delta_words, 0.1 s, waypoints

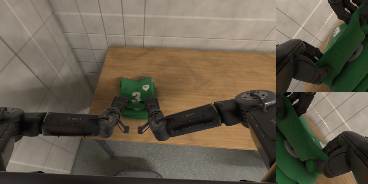R 51 595 329, 3 89 45, -26 -42 87, 3, tips 14 37 102, 15 52 105, 4 52 105, -11 48 103, -24 48 92. L -69 595 335, 3 89 45, -36 43 -83, 2, tips 18 -38 102, 22 -53 106, 4 -50 105, -11 -45 102, -23 -47 92. Base. Head 2 55. Camera 1499, 0 82 57, 100 0 0

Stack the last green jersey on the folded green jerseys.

R down 1 near 1 tipaway 0 close 3t503522488i501483494m500491496r500500499 L down 1 near 1 tipaway 0 close 2t499476486i494520492m500508496r500500501l500499500 B500501500 E499496
